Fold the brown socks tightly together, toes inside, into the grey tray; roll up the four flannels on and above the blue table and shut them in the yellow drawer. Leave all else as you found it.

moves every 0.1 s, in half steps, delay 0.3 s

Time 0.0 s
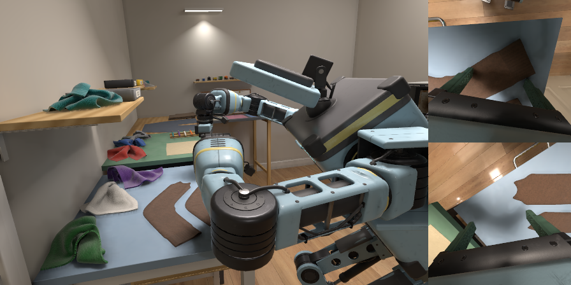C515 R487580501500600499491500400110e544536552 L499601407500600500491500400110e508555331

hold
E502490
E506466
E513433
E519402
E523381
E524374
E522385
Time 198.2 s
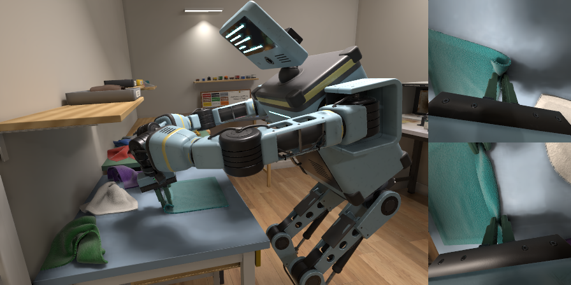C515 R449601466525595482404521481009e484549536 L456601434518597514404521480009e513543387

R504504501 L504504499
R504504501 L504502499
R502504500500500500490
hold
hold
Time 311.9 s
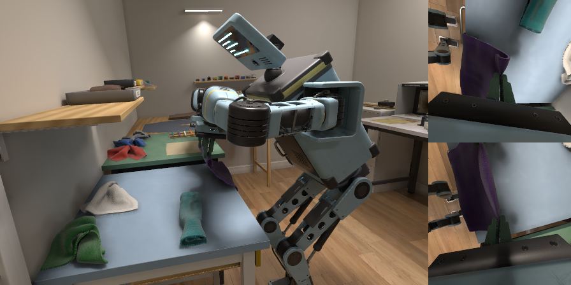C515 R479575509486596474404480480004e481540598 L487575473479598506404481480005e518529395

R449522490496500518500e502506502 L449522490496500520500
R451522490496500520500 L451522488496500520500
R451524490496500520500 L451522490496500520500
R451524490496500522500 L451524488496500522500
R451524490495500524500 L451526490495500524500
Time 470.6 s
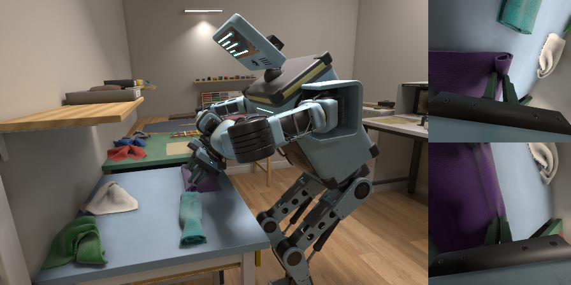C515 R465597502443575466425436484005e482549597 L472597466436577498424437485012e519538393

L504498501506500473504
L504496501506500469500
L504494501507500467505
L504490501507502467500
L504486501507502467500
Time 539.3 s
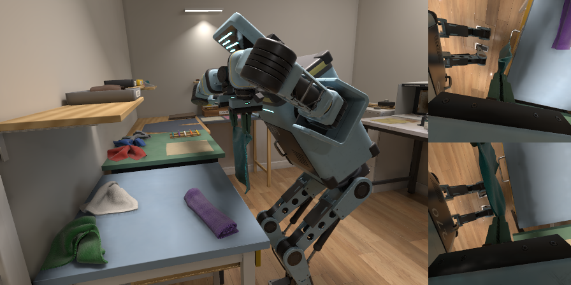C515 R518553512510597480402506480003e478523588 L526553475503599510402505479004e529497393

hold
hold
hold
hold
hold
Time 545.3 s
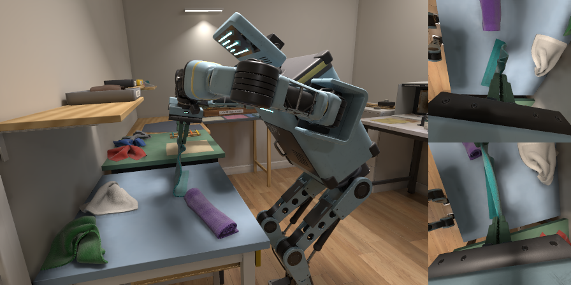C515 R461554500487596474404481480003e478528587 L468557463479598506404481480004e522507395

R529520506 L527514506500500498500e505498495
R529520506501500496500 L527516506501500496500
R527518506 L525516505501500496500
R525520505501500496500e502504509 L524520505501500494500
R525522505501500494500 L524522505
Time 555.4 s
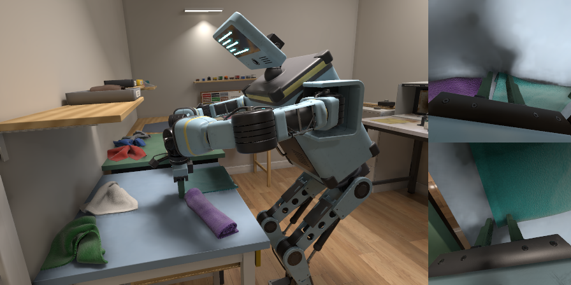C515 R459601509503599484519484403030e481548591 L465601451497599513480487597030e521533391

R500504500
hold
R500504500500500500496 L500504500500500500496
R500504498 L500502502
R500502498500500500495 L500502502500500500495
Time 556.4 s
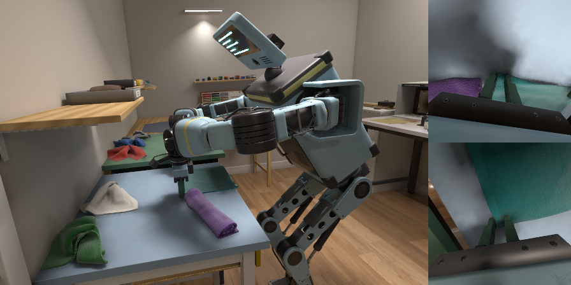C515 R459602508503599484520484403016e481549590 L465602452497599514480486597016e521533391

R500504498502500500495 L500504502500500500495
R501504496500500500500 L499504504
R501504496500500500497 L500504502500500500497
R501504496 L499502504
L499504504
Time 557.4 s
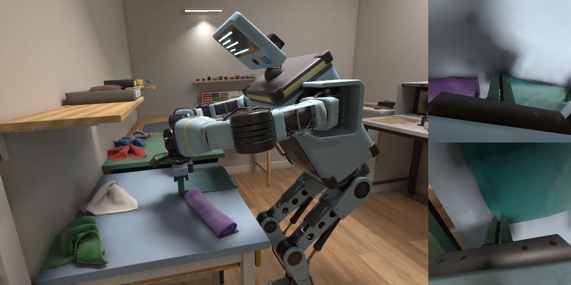C515 R459601506503599485520485403005e480548589 L465601454497599514479486597004e520533392

L500504502
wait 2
R500494500495500497500 L502490502506502501500
R498480500487500495500 L504476503514502503500
R498464500478498496500 L504462503524502505500
R498452498473498494500 L507454504532502504500
R498454498469500494500 L510454502534500505500
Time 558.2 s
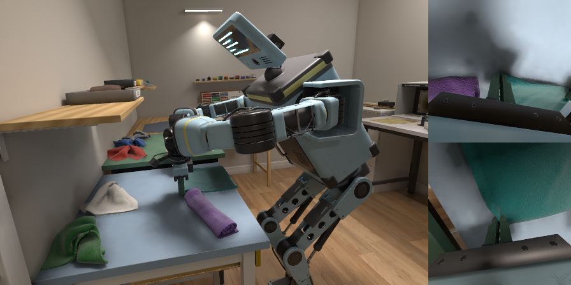C515 R459600506503599483520483403004e480548589 L465601454497599515480485597004e520533392

R496460497467500493500 L512456502533500507500
R496462499465500493500 L512458502533500507500
R498464500465500491500 L512460502533500507500
R500462500468504489500 L510462502534496503500
R502462498470508486500 L510460502535494499500e536508475
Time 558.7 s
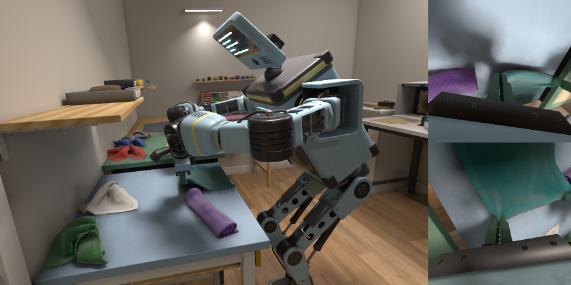C515 R459589506509591459519458411004e484549599 L467589455492591541482458589004e530535382

R506460499471508484500 L510460502533492497500
R510458502473510484500 L510460502531490496500
R512460502473510484500 L510460502531490496500
R512462500471510482500 L510462502534490495500
R510468500471510482500 L508468502534490495500
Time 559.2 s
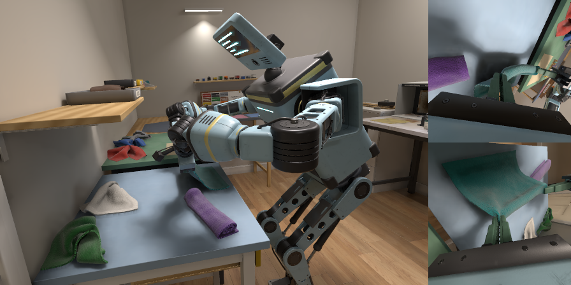C515 R459578506515574434508433427004e489553608 L470578455488574566479433571004e540538375

R508472500473510480500 L505472503532490492500
R508478500481510476500 L508476502528490485500
R508480502485510472500 L508480502524490481500
R506482501488510471500 L506482501523490478500e511504496
R506484501488510469500 L505484503523490476500e511504496
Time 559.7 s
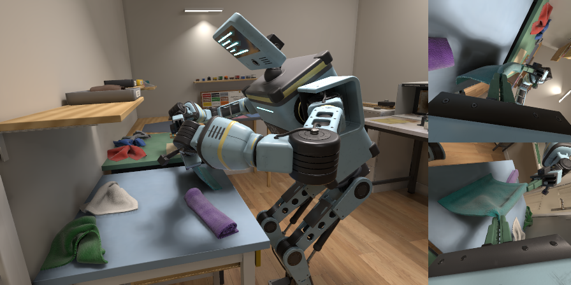C515 R462568506518551416489416446004e494557614 L472568456483551584469416545004e548543371

R506484501488510469500 L506484501523490476500e511506496
R506486499490510469500 L506486501523490476500
R506488499490510469500 L504488501521490476500
R504488501488512469500e512506511 L502490500521490476500
R502490500488512469500 L502490500523490476500e512526500
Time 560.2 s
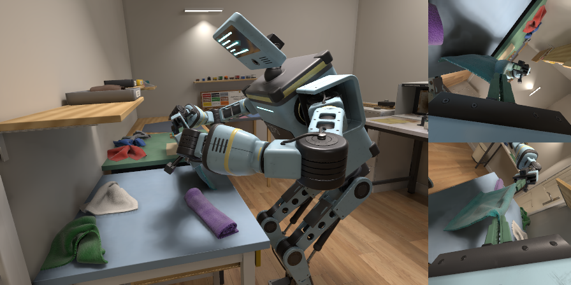C515 R463564506522535409461417459004e497560616 L474563456484535592448417523004e551545370

R500494498490510469500 L502492500523490476500e514536503
R500496498494508468500 L500496502518492473500e507528504
R500498500501508467500 L500498502510494469500e504516503
R500500502506506469500 L500500500506494469500
R500498500507506467500 L500500500507494467500e504508501
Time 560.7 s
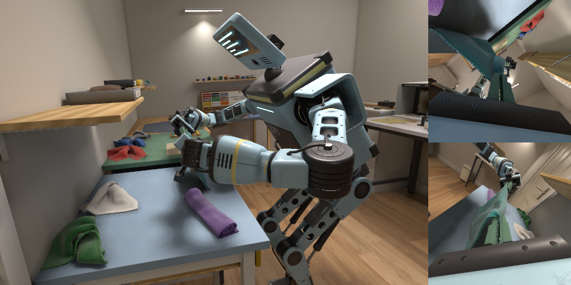C515 R464561506521519404433431472004e501563619 L475560456481518596428431499004e555552370

R500500500507506467500 L500502500507494467500e504514503
R500500500506506469500 L500502500507494467500e501516504
R500500500507506467500 L500500500507494467500
R500500500507506467500 L500500500506494469500
R500500500507506467500 L500498500507494467500
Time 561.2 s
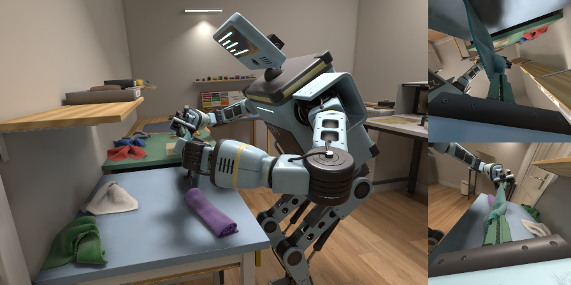C515 R464560506520517404415454474004e500561620 L474560456481518597412453491004e555554370

R500500500507506467500 L500500500507494467500
R500500500509508467500 L500500500506494469500e500504502
R500502500509508467500 L500500500507494467500
R500500500506506469500 L500500500507494467500
R500500500506506469500 L500500500506494469500
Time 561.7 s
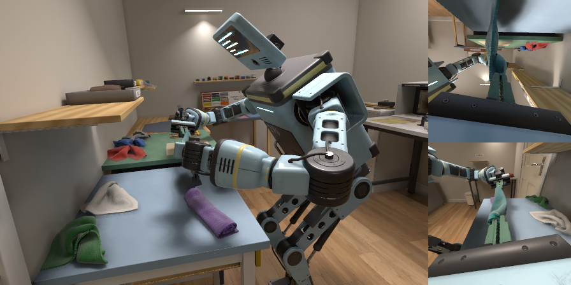C515 R464560506521517404404484477004e500559620 L474560457481518597403484483004e555554370

R500500500505504475500 L500500500505496475500e502504500
R500500500504502482500 L500500500504496482500
R500500500502502490500 L500500500502498490500
hold
hold
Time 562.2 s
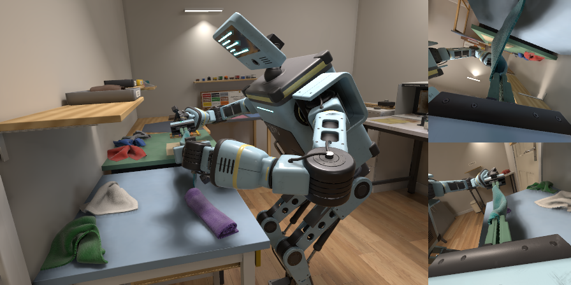C515 R464560506520518404403513482003e500557621 L475560456481518597403513478004e555554370

hold
hold
hold
R500500500500500498500
hold
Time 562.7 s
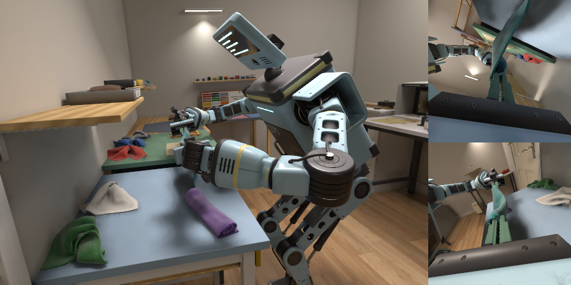C515 R464560506520518404403517483003e499556621 L475560456481518596404517478004e555554370

hold
hold
hold
hold
hold
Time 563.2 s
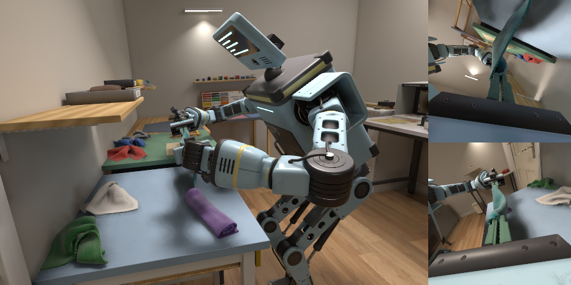C515 R464560506520518404403518483003e499556621 L475560457481518596404517478004e555554370

hold
hold
R500500500502502492500 L500500500502498492500
R502498500501504484500 L500500500504496482500
R502498500503504474500 L500500500507496475500e502506500
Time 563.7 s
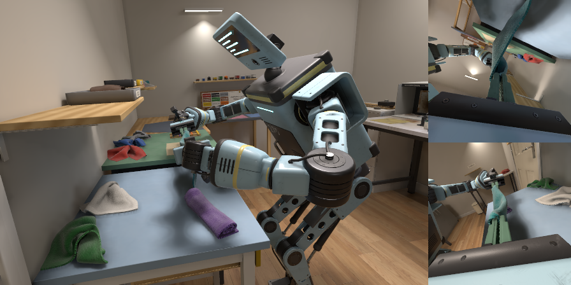C515 R464560506520518404403518483003e499556621 L475560457481518596404517478004e555554370

R500498500507506467500e497486504 L500498498508494469500e502512502
R500498500507506465500 L500500498509494465500
R502498500505506464500 L502498500509494465500
R500500500505506464500 L500500500507494465500
R500498500505506464500 L500500500507492465500e504506501
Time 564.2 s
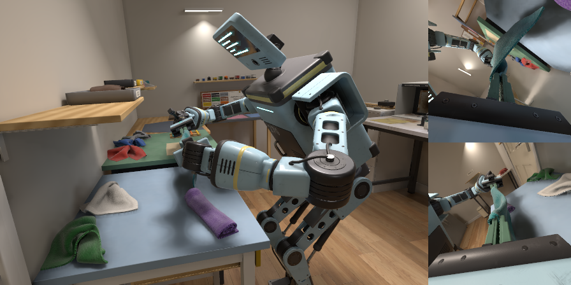C515 R464560506520517404410541488003e499554622 L475560456480517597412541475004e555555371

R500500500507506465500 L500500500509492465500
R502500500507506465500 L500500500509494465500
R500500500507506465500 L500500500509496465500e500506502
R500500500505506464500 L500500500509494465500
R500498500505506464500 L500500500507494465500
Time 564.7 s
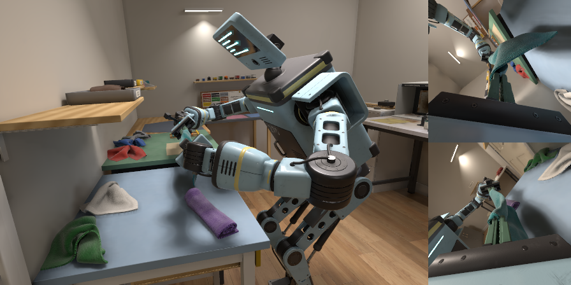C515 R464560506520516403426567495003e499553622 L475560456480516597430567474004e556556371

R500500500507506465500 L500498500507494465500e500502500
R500500500507506465500e497484504 L500500500510494463500
R500500500507506465500 L500502500510494463500
R500500500507506465500 L500500498509496465500e502506502
R500500500505506464500 L500500500509496465500e501516506
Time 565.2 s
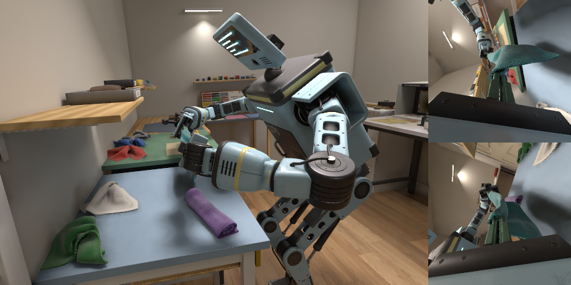C515 R464560506520515403455589504003e498550623 L475560457480515597461589478004e556557371

R500500502505506464500 L500500500507494465500
R500500502507504465500 L500500500507494465500
R500500500507504465500 L500498500509494465500
R500500498505506464500 L500500500509496465500e500506502
R500500500505506464500 L500500500507496465500
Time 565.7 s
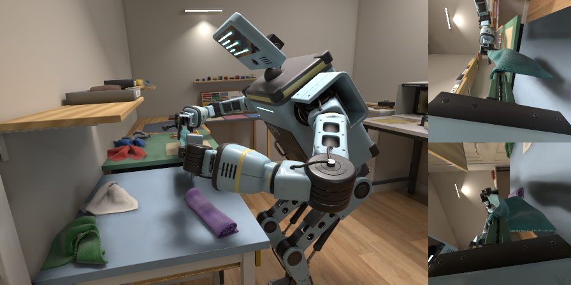C515 R464560506520514403485598511003e498548623 L475560456480514597490598483004e556558371

R500500500508506463500 L500500500507494465500
R500498500507504465500 L500500500509494465500e502502500
R500500500505504464500 L500502500509496465500
R500500500505504464500 L500500500509496465500e500506502
R500500500507504465500 L500498500507496465500
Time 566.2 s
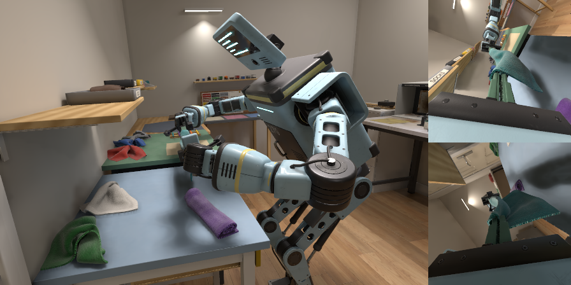C515 R464560506520513403519597517003e498545623 L475560456479514597524597492004e556557371

R500498500507504465500 L500500500507496465500e501512504
R500500500507506465500 L500500500509494465500
R500502500504504470500 L500502500508496471500
R500500500502502480500 L500500500504498480500
R500500500502502490500 L500498500502498490500
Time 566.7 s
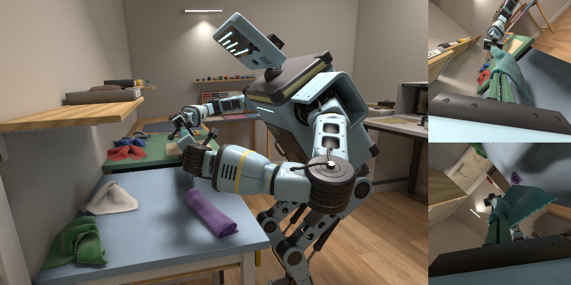C515 R464560506520512403550584521003e497543623 L475560456480513597555584500004e556559372

L500500500
L500500500500500498500
hold
hold
R500500500500500498500
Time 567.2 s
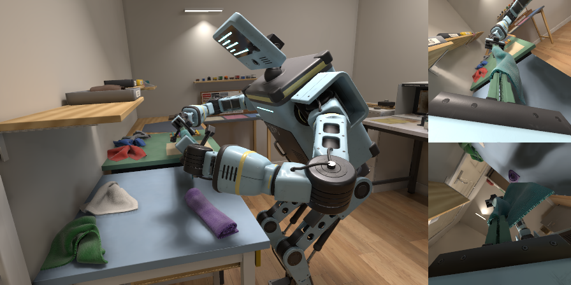C515 R464560506520512403561576522003e497543623 L475560456480512597565576504004e556559371

hold
R500500500501500496500 L500500498501500496500
R500500500502500488500 L500500498502498488500
R500500502504502478500 L500500498504496480500e502504500
R500500502506504471500 L500500498506496471500
R500500502507504467500e496480499 L500500498509496467500
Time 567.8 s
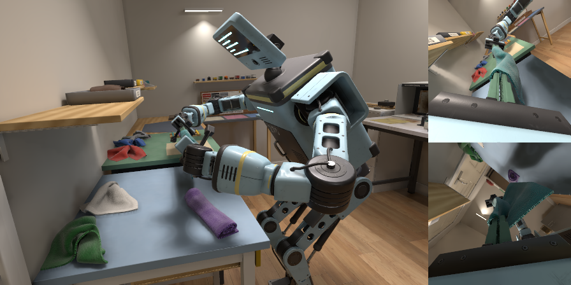C515 R464560506520512403563574522003e497542623 L475560456480512597567574504004e556559371

R498498502508504463500 L499500496509496465500
R498498502510504463500 L498502498507496465500e502506502
R500500500507504465500 L500500500508496463500
R500500500507504465500 L500500500508496463500
R500500502508506463500 L500500498507494465500
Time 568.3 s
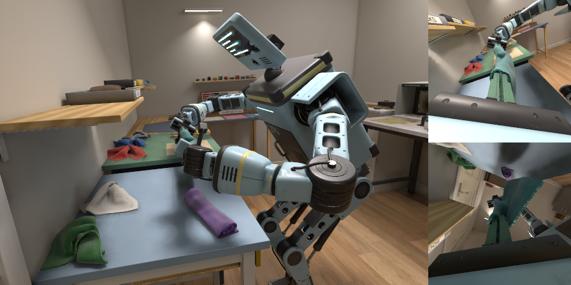C515 R464560507521512403583551524003e496539623 L475560456480512597585552511004e557558371

R500500502507506465500 L500500498507494465500e502506500
R500502500507504465500 L500500500507496465500
R500498500507504465500 L500500500507496465500
R500500500507504465500 L500498500507496465500
R500500500507504465500 L502500500507496465500e502506502
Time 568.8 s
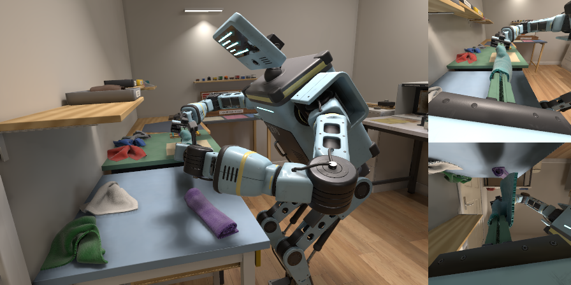C515 R464560507520512403596519522003e496536623 L475560456479512597596520518004e557559371

R500500500507504465500 L500500500507496465500
R500500500508504463500 L500502500508496463500
R500500500508504463500 L500500500507494465500
R500500500507504465500 L500500500507494465500e504506501
R500500500509504465500 L500500500509496465500
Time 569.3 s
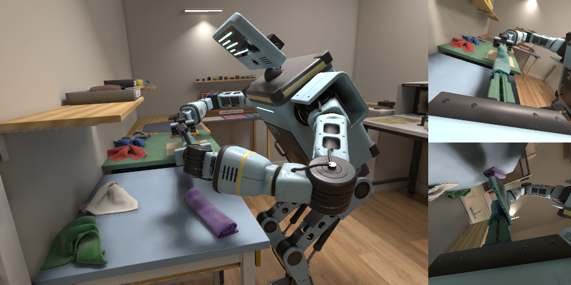C515 R464560507520512403597485519003e496534623 L475560456480512597597486522004e557559371

R500498500509504465500 L500500500509496465500
R500500500507506465500 L500498500508496463500
R500500500507506465500 L500500500508496463500
R500500500508504463500 L500500500507496465500
R500500500508504463500 L500500500507496465500
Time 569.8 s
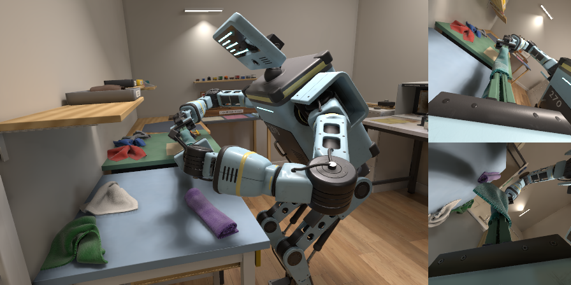C515 R464560507521512403587452512003e495531622 L475560456480512597585453524004e557559371

R500500500507504465500 L500500500507494465500
R500500500507504465500 L500500500507494465500
R500500500507504465500 L500500500507496465500
R500500500507504465500 L500500500508496463500
R500500500507504465500 L500500500508496463500
